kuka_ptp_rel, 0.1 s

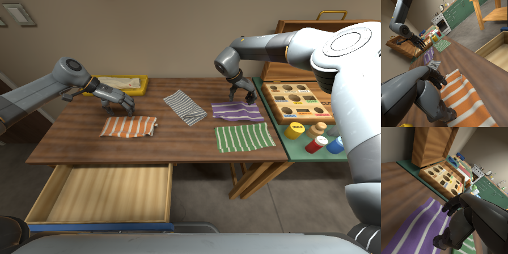R joints 100 36 -120 53 -84 84 -60, 665 -235 947, 0 -1 -100, 2 -100 1, 61, tips 16 8 124, 27 86 125, 6 86 125, -16 86 121. L joints 50 72 -58 69 -54 75 90, 567 305 949, 0 0 -100, -5 100 0, 62, tips 17 -7 124, 27 -85 125, 6 -86 124, -16 -86 121. Torso joints 668. Base. Head 0 52. Camera 125 0 1415, 62 0 -79, 0 -100 0

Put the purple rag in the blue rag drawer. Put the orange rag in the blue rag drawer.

R: PTP_REL {A1 -0.80, A2 -0.67, A3 0.02, A4 -1.33, A5 -0.05, A6 -0.33, A7 -0.42}
R: GRIP(67.5)
R: SET_thumb({thumb_x -0.1, thumb_y -4.0, thumb_z 0.0})
R: SET_index({index_x -0.5, index_y 3.8, index_z 0.0})
R: SET_middle({middle_x 0.0, middle_y 4.4, middle_z 0.7})
R: SET_ring({ring_x 0.5, ring_y 3.8, ring_z 0.0})
L: PTP_REL {A1 -0.47, A2 -0.34, A3 -0.14, A4 -0.24, A5 -0.07, A6 -0.45, A7 -0.45}
L: GRIP(64.4)
L: SET_thumb({thumb_x 0.0, thumb_y 2.1, thumb_z 0.0})
L: SET_index({index_x -0.4, index_y -1.9, index_z 0.0})
L: SET_middle({middle_x 0.0, middle_y -1.8, middle_z 0.0})
L: SET_ring({ring_x 0.3, ring_y -2.9, ring_z 0.0})
